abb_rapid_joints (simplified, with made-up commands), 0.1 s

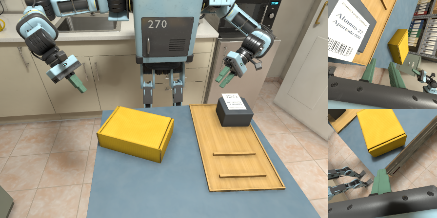R joints 86 79 -82 100 114 -60 -43, 456 -380 159, 24 53 -81, 84 -54 -10, 0. L joints 38 56 -32 121 78 -55 61, 444 185 155, 39 -68 -62, 14 -62 77, 32. Torso joints 503. Base. Camera 1136 -159 612, -76 11 -64, 12 99 3
T_ROB_R: MoveAbsJ [86.4,78.5,-82.3,99.7,113.9,-59.9,-43.4], v10, fine, tool0;
T_ROB_R: g_MoveTo 0.0;
T_ROB_L: MoveAbsJ [38.0,55.9,-31.6,121.4,77.9,-55.0,60.9], v10, fine, tool0;
T_ROB_L: g_MoveTo 31.7;
Set_torso [502.6];
Set_base [0.0,0.0,0.0];

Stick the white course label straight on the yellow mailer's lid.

T_ROB_R: MoveAbsJ [86.4,78.5,-82.3,99.6,113.9,-59.9,-43.4], v10, fine, tool0;
T_ROB_R: g_MoveTo 0.2;
T_ROB_L: MoveAbsJ [28.3,60.8,-25.6,124.3,78.1,-46.4,73.7], v400, fine, tool0;
Set_base [0.1,0.0,0.0];
